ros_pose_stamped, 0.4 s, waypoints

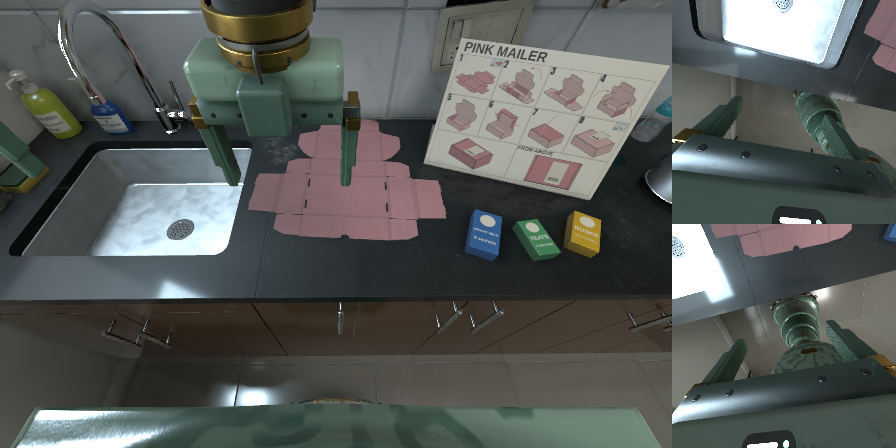R 344 51 1194, 0 0 -100, 0 -100 0, 110. L 383 435 1168, 0 0 -100, 0 -100 0, 110. Base. Head 0 54. Camera 125 0 1405, 58 0 -81, 0 -100 0
right_pose: {position: {x: 0.3439, y: 0.0506, z: 1.1943}, orientation: {x: -1.000, y: 0.000, z: 0.001, w: 0.001}}
right_gripper: {position: 0.1100}
left_pose: {position: {x: 0.3830, y: 0.4352, z: 1.1683}, orientation: {x: 1.000, y: 0.000, z: 0.001, w: 0.001}}
left_gripper: {position: 0.1100}
base: {forward: 0.0000, left: 0.0000, turn_left: 0.000}
head: {pan: 0.000, tilt: 0.948}

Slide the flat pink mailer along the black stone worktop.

right_pose: {position: {x: 0.3730, y: 0.0279, z: 1.1698}, orientation: {x: -1.000, y: 0.000, z: 0.000, w: 0.000}}
right_gripper: {position: 0.0890}
left_pose: {position: {x: 0.4111, y: 0.4115, z: 1.1468}, orientation: {x: 1.000, y: 0.000, z: 0.000, w: 0.000}}
left_gripper: {position: 0.0890}
base: {forward: 0.0001, left: 0.0001, turn_left: 0.000}
head: {pan: -0.001, tilt: 0.948}
